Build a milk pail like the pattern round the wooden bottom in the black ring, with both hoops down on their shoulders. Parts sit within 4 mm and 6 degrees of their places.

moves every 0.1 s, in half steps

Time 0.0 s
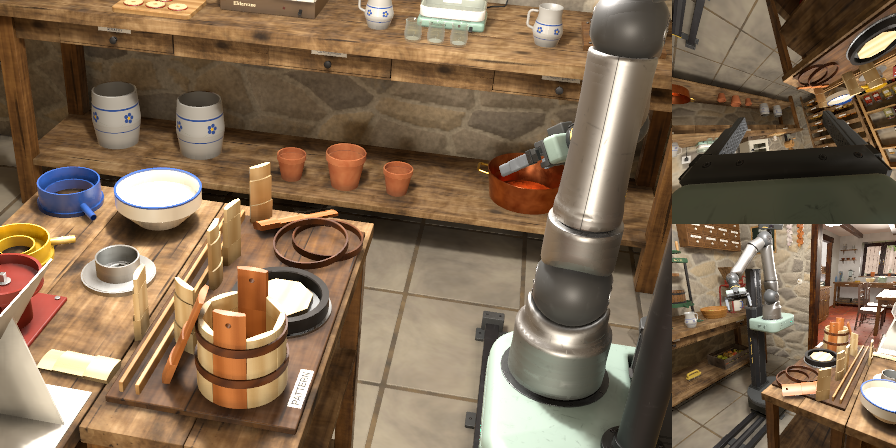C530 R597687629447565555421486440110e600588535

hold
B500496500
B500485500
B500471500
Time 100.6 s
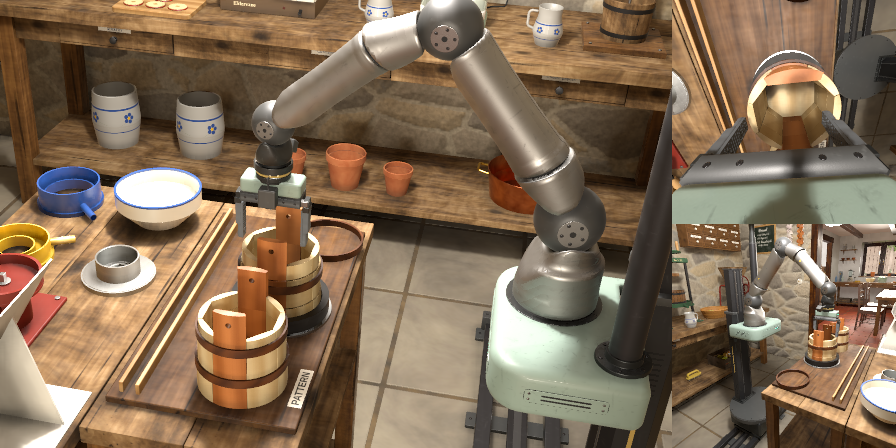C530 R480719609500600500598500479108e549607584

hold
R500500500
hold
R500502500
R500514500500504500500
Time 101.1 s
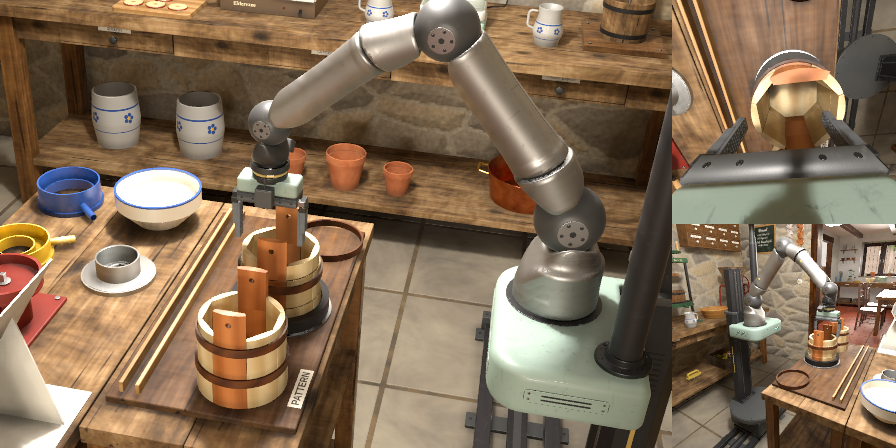C530 R480720609500600500598500479108e548608584

R500530502500510500500
R500544504500514500500
R500548504500516500500
R500542502
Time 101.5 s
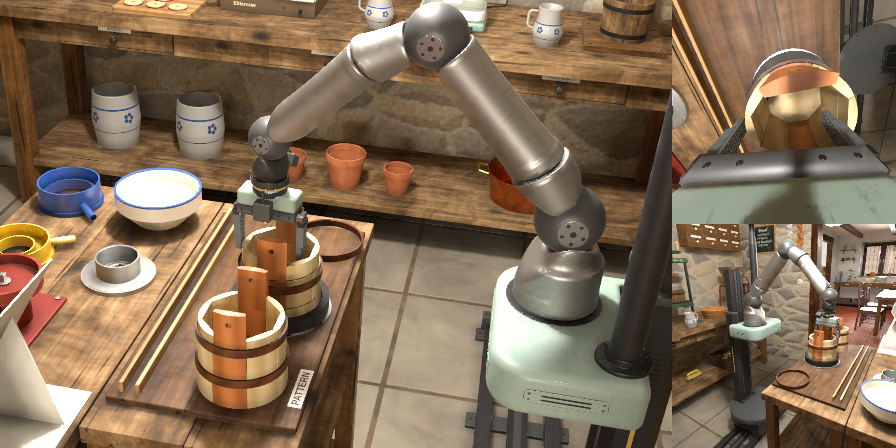C530 R480728610500600500595500469108e544611584

R502534500
R504528500
R504530498
R504522498
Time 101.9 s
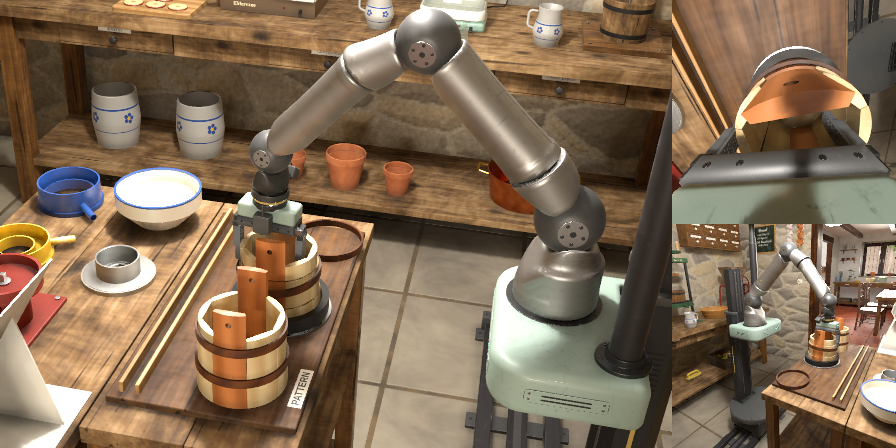C530 R479734610498600500595502469109e541613584

R508510501
R506492501
R506474503
R500448502
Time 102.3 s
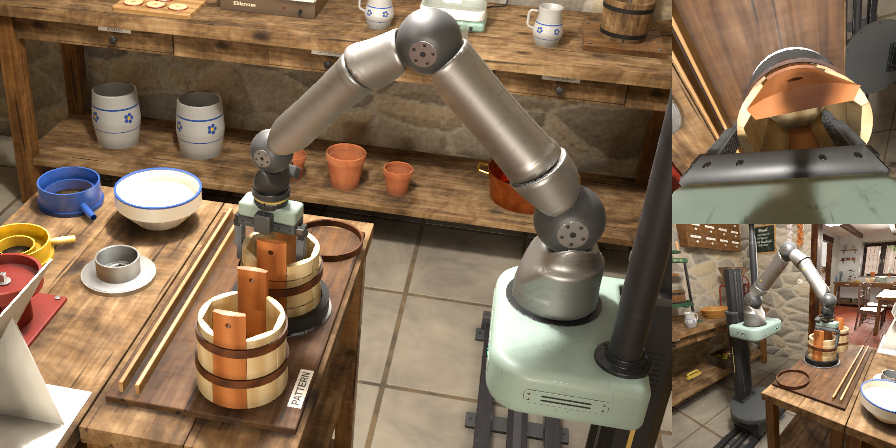C530 R480732610499600500595501469108e542612584

R500434500
R504444498
R508462499500496500500
R518482498500486500500
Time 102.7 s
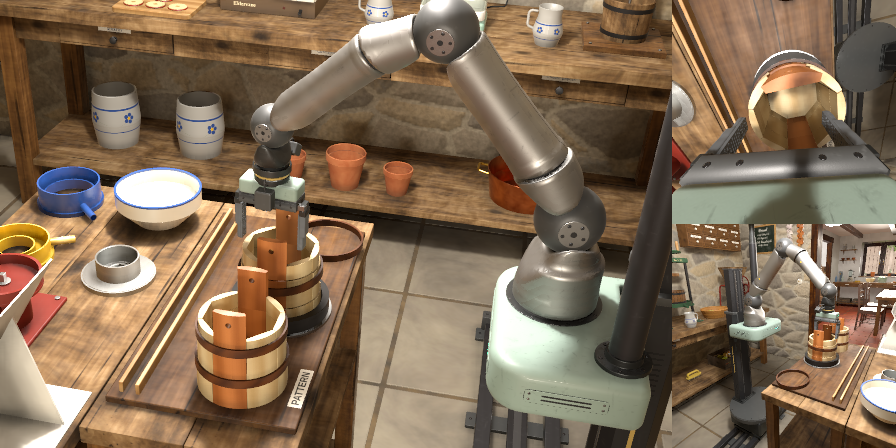C530 R481720610500600500595500470108e548607583

R527494494500480500500
R535500493500476498500
R537500493500474500500
R529500495500478500500
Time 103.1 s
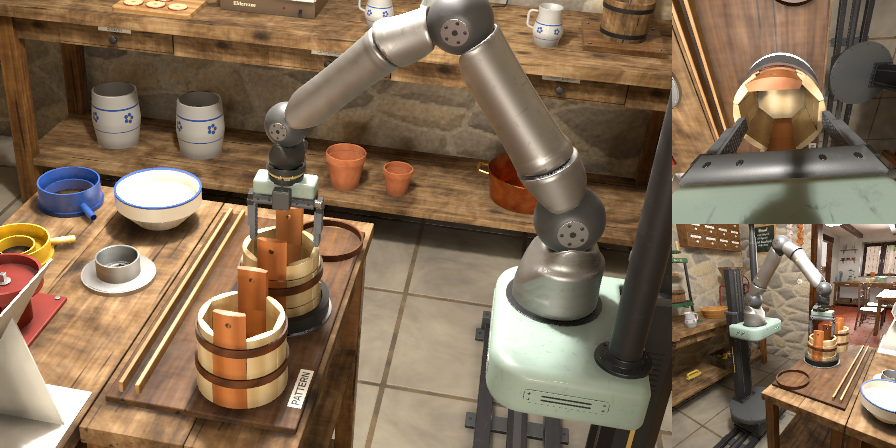C530 R488719608500600500599500487108e554604583

R518500496500486500500
R508502497500494500500
R502500500500498500500
R500500500
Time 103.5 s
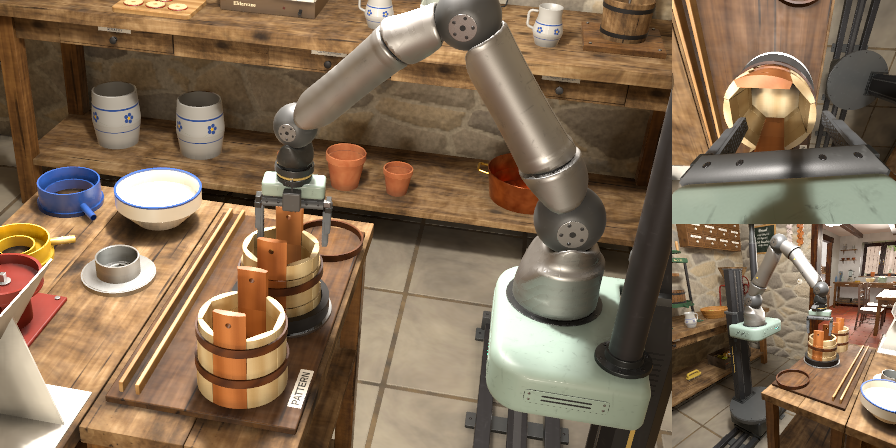C530 R490719608500600500600500494108e555603583

hold
R500502500
R500516500500498500500
R502534500
